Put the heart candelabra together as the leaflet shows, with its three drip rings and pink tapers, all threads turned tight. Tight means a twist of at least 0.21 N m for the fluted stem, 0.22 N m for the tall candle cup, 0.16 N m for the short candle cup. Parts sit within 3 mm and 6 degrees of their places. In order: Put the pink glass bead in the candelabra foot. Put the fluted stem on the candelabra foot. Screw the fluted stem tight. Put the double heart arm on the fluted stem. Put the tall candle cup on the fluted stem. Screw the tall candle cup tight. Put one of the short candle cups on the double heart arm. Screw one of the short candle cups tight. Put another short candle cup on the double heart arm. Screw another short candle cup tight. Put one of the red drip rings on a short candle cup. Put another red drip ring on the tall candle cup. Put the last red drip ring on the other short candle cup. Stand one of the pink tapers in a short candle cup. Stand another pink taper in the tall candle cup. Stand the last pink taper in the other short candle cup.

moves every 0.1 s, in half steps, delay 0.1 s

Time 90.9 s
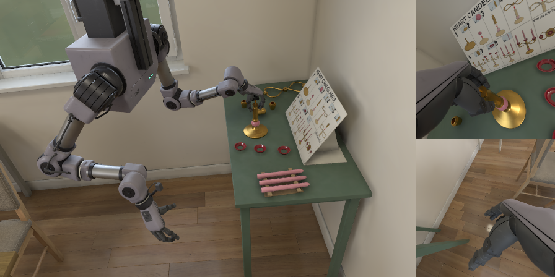C538 R442740436550576542502548412096t515488623i526605624m505606625r484606622l460602603e341681467 L535720583500600499406500465031t515476624i523430625m505430625r489460566l473462559e437701591

hold
Lt500498500i500501500m500501500
L500502500503502501500t500495500i500504500m500504500
L501502502503504501500
L500500500500504500500t500495500i500504500m500504500
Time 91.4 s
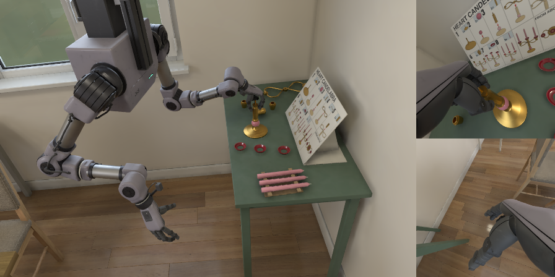C538 R442740436550576543502548412096t515488623i526605624m505606625r484606622l460602603e341681466 L535721584500600501406500465026t515473624i522433625m505433625r489460566l473462559e437702589

L500500500500504500500t500501500i500504500m500504500
L500500500500506500500t500501500i500504500m500504500
L500502500500510500500t500498499i500499500m500499500
L498506501500514500500t501483496i500505499m500505498r500500499l500500499
L498508501498518501500t503470490i499512496m500511495r500500497l500500497
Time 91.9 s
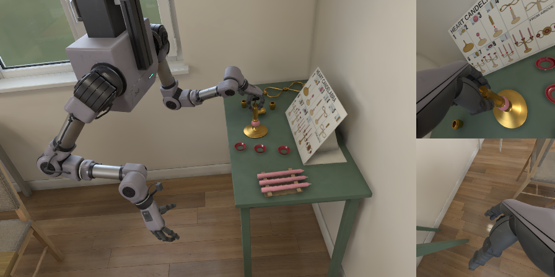C538 R443740436550575543502548413096t515488623i526605624m505606625r484606622l460602603e341681466 L535721584500600501404500471023t515473624i522435625m505436625r489460566l473462559e437701591

L500508500500524500500t504464484i499518493m500516492
L501506502500528500500t504466485r500500497l500500498
L500506500498532501500t503465484i499518493m500515493r500500497l500500498
L502504499498534501500l500500498
L502504499500532500500t501466485r500500497l500500498
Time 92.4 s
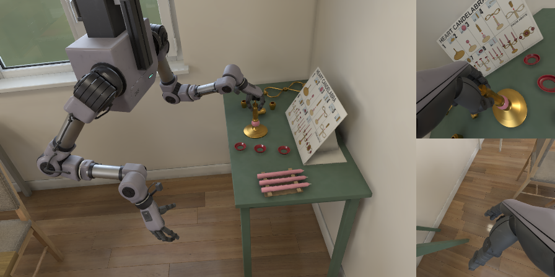C538 R442740436550575543502548413096t515488623i526605624m505606625r484606622l460602603e341681466 L535721584500600501400500495018t517469624i522435625m505437624r489460561l473462556e436699601

L502506499500532500500
L502506499498532501500r500499497l500499498
L502506499498532501500
L501504497500526500500
L501504497500518500500t498466484m500514494r500499499l500499498
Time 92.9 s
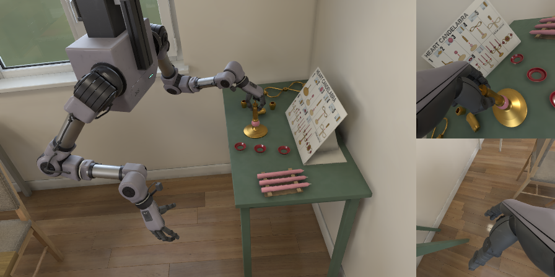C538 R442740436550575543502548413096t515488623i526605624m505606625r484606622l460602603e341681466 L535721584500600501403499523018t519469624i522436625m505438624r488459557l473461553e437693614

L501506497498512501500
L501506497498512501500
L501506497500512500500t496466485r500499499l500499499
L499500498500498500500
hold
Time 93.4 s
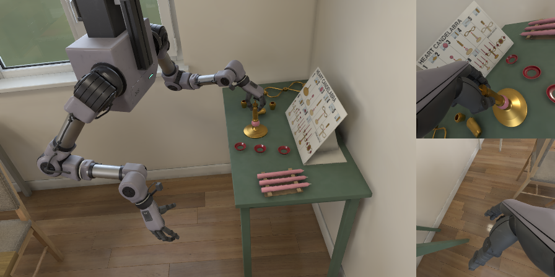C538 R442740436550575543502548413096t515488623i526605624m505606625r484606622l460602603e341681466 L535721584500600502405499532018t519469624i522435625m505438624r488458556l472460551e438691618

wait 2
Lt496466484
Lt496471488i499516495m500513495
Lt497487496i500507498m500506498
Lt500501500i500499500m500499500
hold
Lm500499500
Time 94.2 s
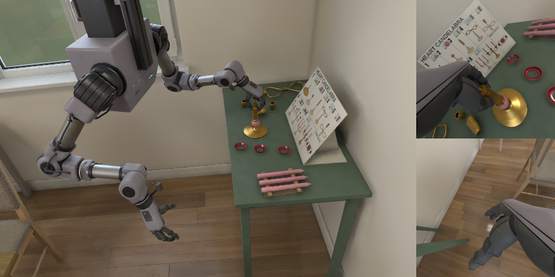C538 R442740436550576543502548412096t515488623i526605624m505606625r484606622l460602603e341681466 L535721584499600501404499529020t519470624i522434625m505437625r488457556l472460550e437692617

Lt499500500i500499500
Lt500502500i500498500m500498500
Lt499507500i501494500m500494500r500501502l500501502
Lt498511500i501491500m500489500r500501505l501502505
Lt497509500i501492500r500502507l501502506
Lt498504500i500496500m500495500r500502506l500502505
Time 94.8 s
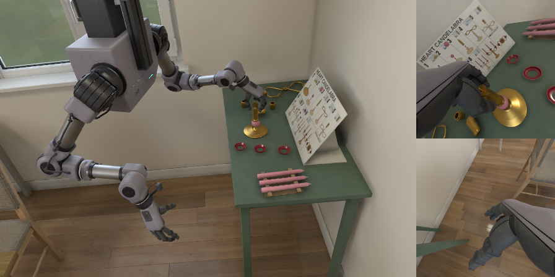C538 R442740436550576543502548412096t515488623i526605624m505606625r484606622l460602603e341681466 L535721584499600501404499529038t517480624i523426625m505427625r488459559l473462554e437691618

Li500500501r500501505l500501504
Lt499500500i500501500
Lr500500502
hold
L502498499l500500501
hold
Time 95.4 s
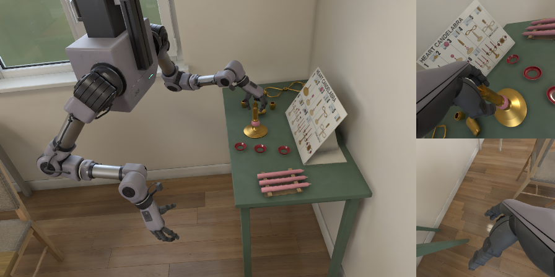C538 R442740436550576543502548412096t515488623i526605624m505606625r484606622l460602603e341681466 L535721584499600501404499529043t515482624i523425625m505424625r489460566l473463559e437691618

L500488500
L498472501
L501452502
L502440503
L506448513501494502500
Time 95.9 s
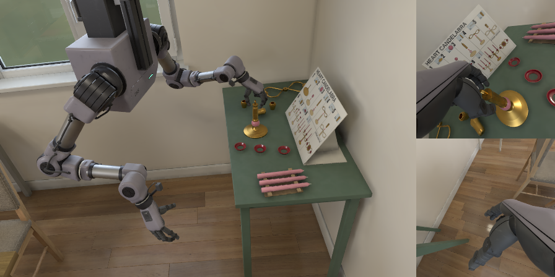C538 R442740436550576543502548412096t515488623i526605624m505606625r484606622l460602603e341681466 L535714584500600501404499529043t515482624i523425625m505424625r489460566l473463560e440689621

L512468526501486502500
L519494540502476503500
L525514556504468502500
L526526564506464501500
L524528566506464501500
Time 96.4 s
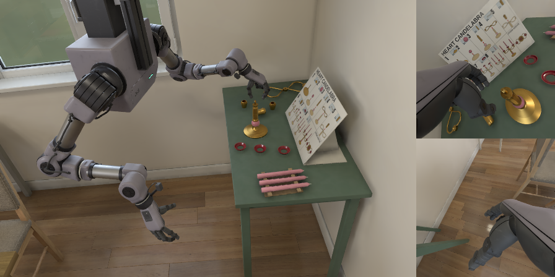C538 R442740436550575543502548413096t515488623i526605624m505606625r484606622l460602603e341681466 L540710595497600503401497510043t515482624i523425625m505424625r489460566l473463560e445683628

L524528566506464501500
L525528567506462498500
L524528566505462497500
L524526561503462498500
L524524558502464496500
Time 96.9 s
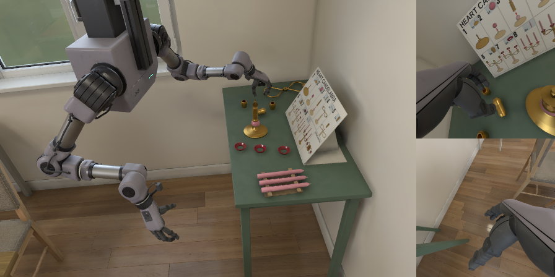C538 R442740436550576543502548412096t515488623i526605624m505606625r484606622l460602603e341681466 L546717612495600505403497475043t515482624i523425625m505424625r489460566l473463560e446683628

L524526554501464494500
L521528551499464496500
L521526546497464495500
L520524542495466496500
L519524540495466496500
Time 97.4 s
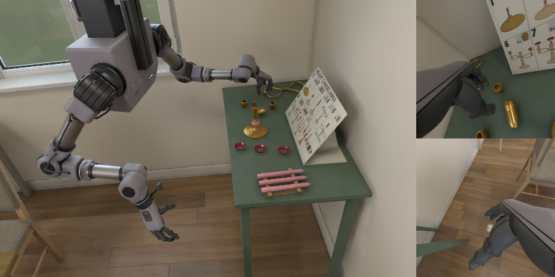C538 R442740436550576543502548412096t515488623i526605624m505606625r484606622l460602603e341681466 L552724626498600502417499445043t515482624i523425625m505424625r489460566l473463560e451684625

L518526538495466496500
L517528537497464495500
L515526538497464495500
L513526537497464495500
L508524538497464495500
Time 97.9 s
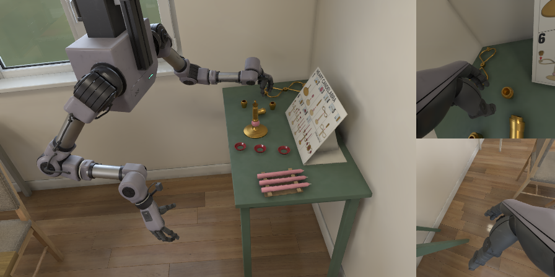C538 R442740436550576543502548412096t515488623i526605624m505606625r484606622l460602603e341681466 L556731636501600497439499421043t515482624i523425625m505424625r489460566l473463560e457685620

L505522537498464497500
L505520537499464496500
L506520534501464497500
L504520531501466497500
L503518529501464494500
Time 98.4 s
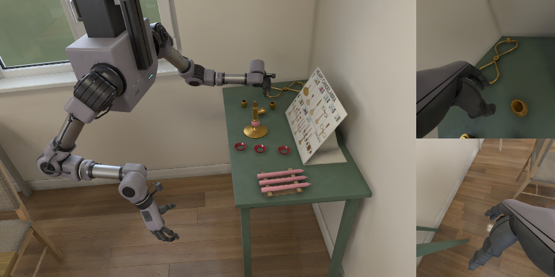C538 R442740436550576543502548412096t515488623i526605624m505606625r484606622l460602603e341681466 L558737646506600496468498405043t515482624i523425625m505424625r489460566l473463560e464685615

L502516525501464494500
L503514519501466494500
L504514514501466494500
L503514512501464494500
L503510508501470497500
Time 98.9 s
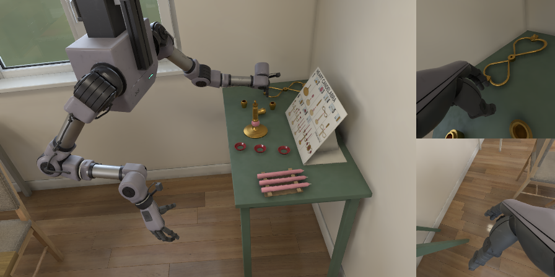C538 R442740436550576543502548412096t515488623i526605624m505606625r484606622l460602603e341681466 L559741652512599499500499400043t515482624i523425625m505424625r489460566l473463560e472684610

L504506502501478497500
L502504499502488499500
hold
L498502501500498500500
hold
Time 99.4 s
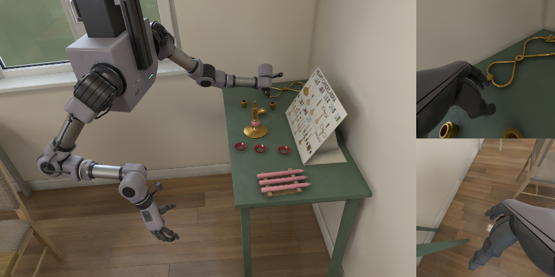C538 R442740436550576543502548412096t515488623i526605624m505606625r484606622l460602603e341681466 L560743652513599502514500401043t515482624i523425625m505424625r489460566l473463560e478682606

hold
hold
B505504501
B514513503
B525524504
B533532506
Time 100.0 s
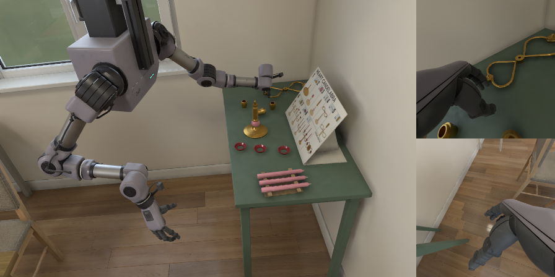C538 R445740437549576543502548412096t515488623i526605624m505606625r484606622l460602603e344681467 L561744654513599501515499401043t515482624i523425625m505424625r489460566l473463560e481682607

B539538507
B541539508
B540538507
B536534506
B528526505
